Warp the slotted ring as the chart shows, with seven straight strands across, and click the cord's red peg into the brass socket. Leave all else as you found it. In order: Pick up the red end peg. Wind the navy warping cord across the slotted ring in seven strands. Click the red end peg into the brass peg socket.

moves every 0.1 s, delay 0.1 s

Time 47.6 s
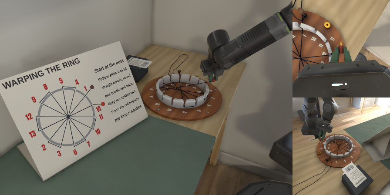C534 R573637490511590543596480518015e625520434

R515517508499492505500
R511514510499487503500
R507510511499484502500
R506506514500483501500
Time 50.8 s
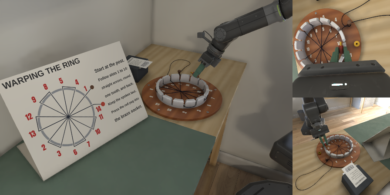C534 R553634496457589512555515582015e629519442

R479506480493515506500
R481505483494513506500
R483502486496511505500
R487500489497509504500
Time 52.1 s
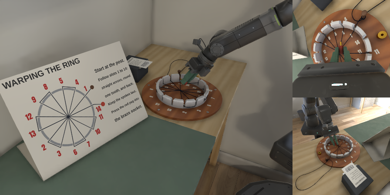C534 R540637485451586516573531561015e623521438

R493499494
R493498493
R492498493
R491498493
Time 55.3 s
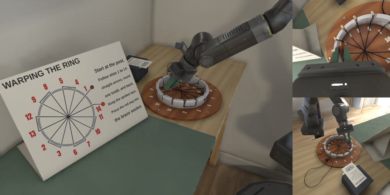C534 R520635470452586517575529560015e613525432

R484495487500500503500
R485495487
R486496488
R485496489499499503500
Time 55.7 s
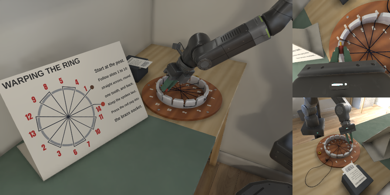C534 R518634467453586518575528560015e611525431

R484496488
R484496488500499502500
R485496488
R484496487
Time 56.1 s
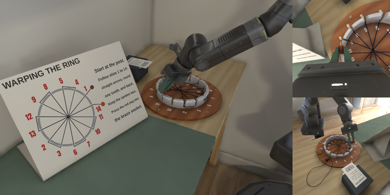C534 R515635466454587519575526560015e610526430

R484496488
R484496487499499503500
R486497488
R485497488
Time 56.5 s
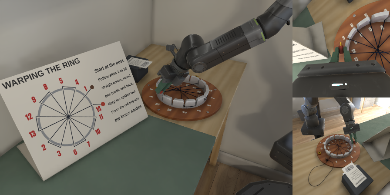C534 R512635463454587519575526561015e608527429

R485496488500500503500
hold
R490496492499499503500
R492497494
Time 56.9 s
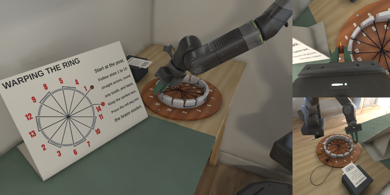C534 R509634461454587520575526561015e606528428

hold
hold
hold
R496498496
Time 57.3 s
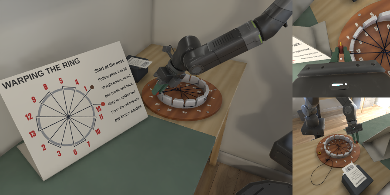C534 R508634461453586520575527561015e606528428

R494502496501500500500
R493507495502500498500
R492510494503500497500
R491509493503499497500
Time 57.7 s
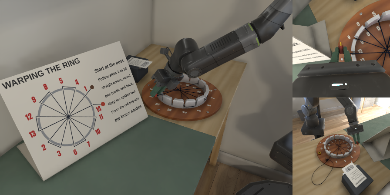C534 R506637460457587522576522561015e602530427

R493509491503497497500
R494508489503495498500
R496507487503490499500
R497507486502486499500
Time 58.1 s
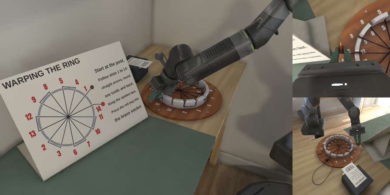C534 R505641457460588524573516566015e599533426

R499505485501484499500
R500504484501483499500
R502501483500482500500
R503499482499482501500
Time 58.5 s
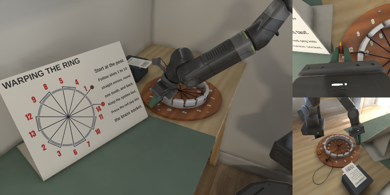C534 R505644453458589517557511582015e599533425

R503499482499483501500
R504499482499483500500
R505498482498483500500
R506498481498483501500
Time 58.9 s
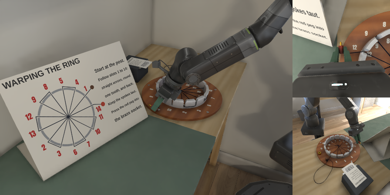C534 R508644447455589505532511594015e602531425

R507499482498483501500
R508499483498484500500
R509499484498484500500
R510499484499485500500
